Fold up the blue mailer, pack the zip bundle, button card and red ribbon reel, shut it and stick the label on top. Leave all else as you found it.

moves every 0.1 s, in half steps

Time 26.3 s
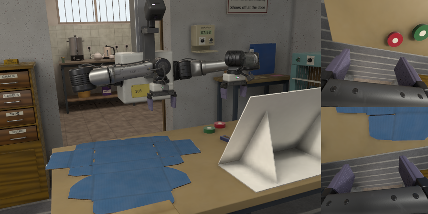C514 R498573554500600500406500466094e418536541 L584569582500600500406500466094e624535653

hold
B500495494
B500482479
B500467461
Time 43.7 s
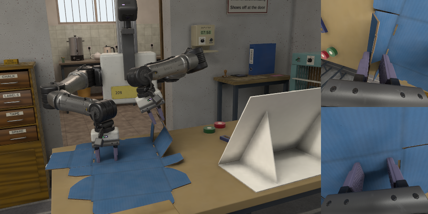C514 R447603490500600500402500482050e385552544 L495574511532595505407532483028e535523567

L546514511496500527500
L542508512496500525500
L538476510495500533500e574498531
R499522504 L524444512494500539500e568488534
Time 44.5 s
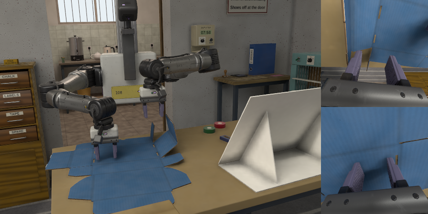C514 R445599492500600500402500482050e384551544 L486573519500600500402500482051e551524572

R444460553501500496500 L413586524
R416482582501500494500 L450614514e470554478
R399498603501500494500 L481620509e486554486
R396500609503500493500 L495608507
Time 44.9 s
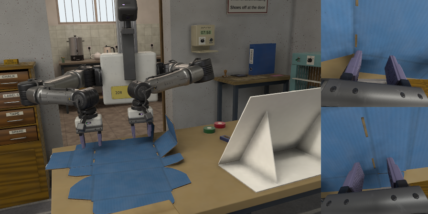C514 R427595509504600500402504482050e360549550 L476595522500600500402500482051e543534567

R404504598503500495500e381502565 L502578500
R420510581503500495500e404502561 L502550498
R451520550e442504541 L502528498
R479526523 L502522500
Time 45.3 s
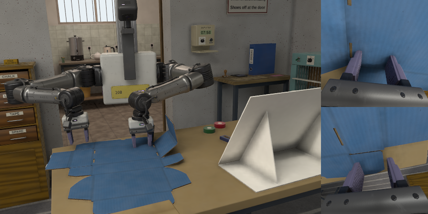C514 R413597523507600501402507482050e339550562 L476603522500600500402500482051e543540566

R495518507 L502524500
R498508502
R498502500
hold
R500502500
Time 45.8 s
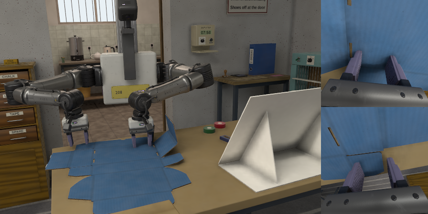C514 R413599523507600501402507482050e338551563 L476603522500600500402500482051e543540566

R502516502
R506530501
R512524502
R519508503
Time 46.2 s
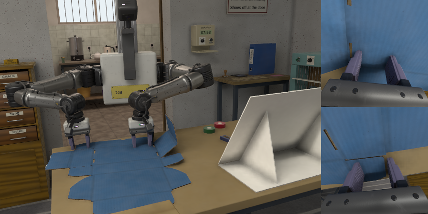C514 R414603523506600501402506483050e340553562 L476603522500600500402500482051e543540566

R515500504
R510496502
R509486503
R510478502
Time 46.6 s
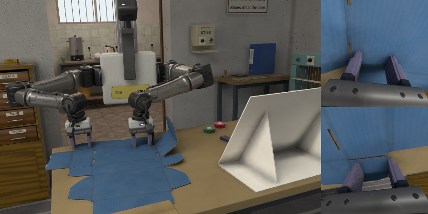C514 R415602523506600501402506483052e341552562 L476603522500600500402500482051e543540566

R515470504
R519462505
R527456506
R538456508
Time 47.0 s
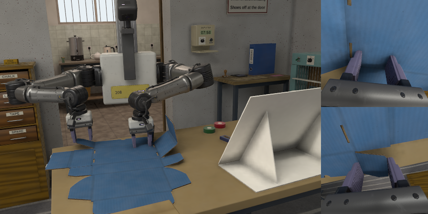C514 R417594524505600501402505483052e342549560 L476603522500600500402500482051e543540566

R550460510
R558468511e535482476
R569480514e542486473
R575494515e546498473
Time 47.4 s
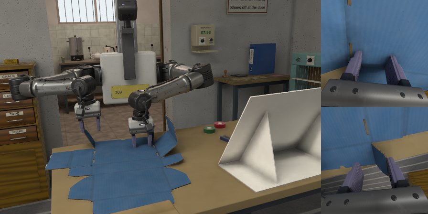C514 R427585525505600501402505483052e349545556 L476603522500600500402500482051e543540566

R579514516e552508472
R577534514
R569554514
R556570511
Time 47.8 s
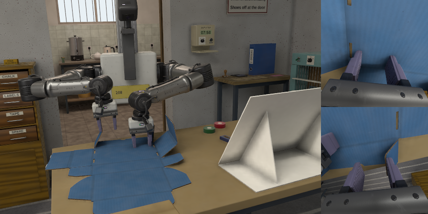C514 R444588528506600501402506482048e362546549 L476603522500600500402500482051e543540566

R536576509
R525556506
R509520503
R494478501
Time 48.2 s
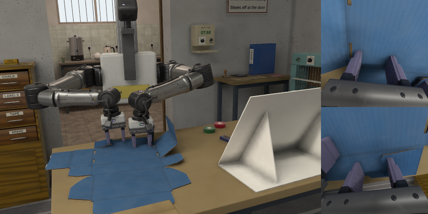C514 R449599530506600502402506482050e367552548 L476603522500600500402500482051e543540566

R482436499
R476416492e479452505 L500522500
R472424462e484454504 L502510500e498508498
R466446426 L502498498e500498500
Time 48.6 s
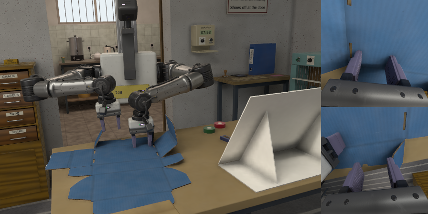C514 R445584526507600501402507482050e363544549 L476603522500600500402500482051e543540566

R463476392 L505478481
R459496369 L510462458
R452522360 L515470417
R444534363 L521490387
